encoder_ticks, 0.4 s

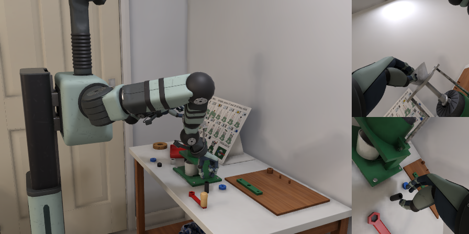R joints 110 36 44 120 35 35 -30, 475 -150 75, -1 0 -100, 98 19 -1, 30, tips 13 18 104, 20 60 105, 5 61 105, -8 34 56. L joints 49 50 98 136 -38 37 -144, 478 35 267, 72 -42 -55, -44 33 -84, 0, tips 13 -37 104, 20 -46 105, 5 -45 105, -8 -36 47. Torso joints 711. Base. Camera -131 -1227 609, 39 89 -24, 92 -40 0
3294,2454,2549,3411,2449,2446,1712,30,13,18,104,20,60,105,5,61,105,-8,34,56,2605,2622,3161,3597,1615,2469,411,0,13,-37,104,20,-46,105,5,-45,105,-8,-36,47,711,0,0,2048

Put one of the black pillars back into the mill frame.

3277,2452,2544,3402,2431,2457,1704,30,13,18,104,20,61,105,5,61,105,-8,33,56,2591,2618,3154,3585,1601,2450,398,0,17,-77,74,14,-22,90,3,-20,87,-8,-36,46,710,0,0,2048
